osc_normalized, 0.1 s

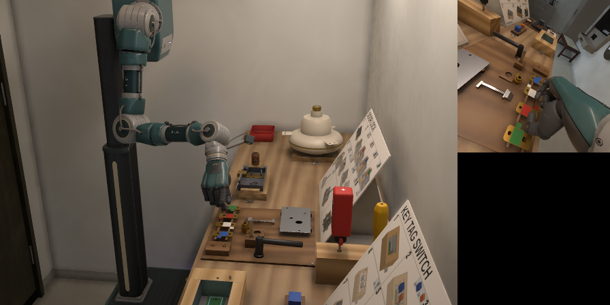R 396 -483 38, 19 -4 -98, -1 -100 4, 15, tips 17 26 107, 17 68 108, 6 44 74, -10 40 66, -21 39 60. Base. Camera 611 -1783 693, -15 93 -35, 99 15 -2

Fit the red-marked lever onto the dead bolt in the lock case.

[-0.001, 0.004, -0.053, 0.000, 0.000, 0.000, 0.68, 0.000, 0.000, 0.000, 0.000, 0.000, 0.000, 0.000, 0.000, 0.000, 0.000, 0.000, 0.000, 0.000, 0.000, 0.000, 0.000, 0.000, 0.000]
